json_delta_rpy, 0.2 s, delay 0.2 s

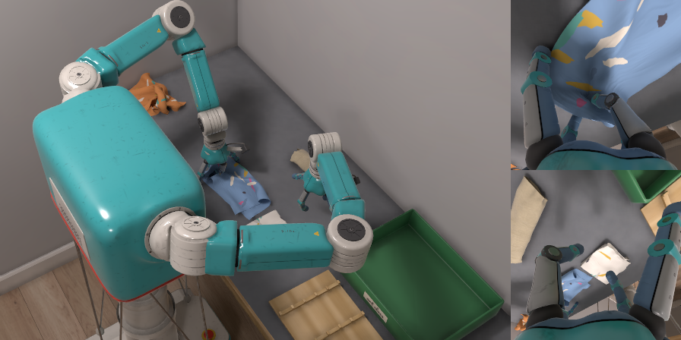R 458 -175 150, -1 1 -100, -100 -1 1, 50, tips 0 -32 123, 96 0 109, 0 32 123, -95 0 110. L 350 154 11, 1 -4 -100, 13 -99 5, 0, tips 0 -7 119, 79 0 120, 0 -20 120, -79 0 121. Base. Camera -270 -937 1484, 37 53 -76, 83 -55 2

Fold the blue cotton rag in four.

{"left": {"position": {"x": -0.2, "y": -1.4, "z": 0.3}, "thumb": {"thumb_x": 0.0, "thumb_y": -0.9, "thumb_z": -0.6}, "ring": {"ring_x": 2.3, "ring_y": 0.0, "ring_z": 1.2}}}
